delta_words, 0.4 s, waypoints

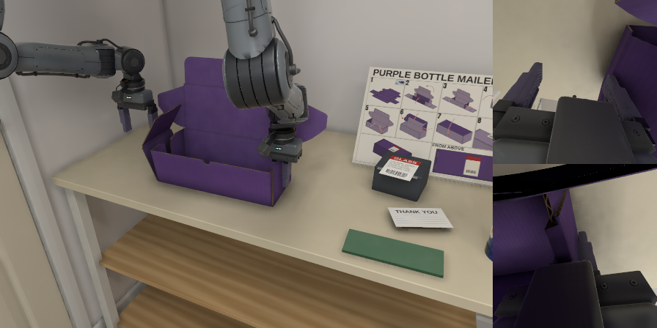R 79 528 883, 0 100 0, 91 0 -41, 13. L -335 443 1066, 0 100 -1, 91 0 -41, 93. Base. Camera 567, -2 47 88, 100 3 0

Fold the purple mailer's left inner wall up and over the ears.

R left 2 down 4 tipaway 0 close 4 L right 51 up 8 near 22 tipnear 1 ccw 1 tipright 2 open 1 B500500500
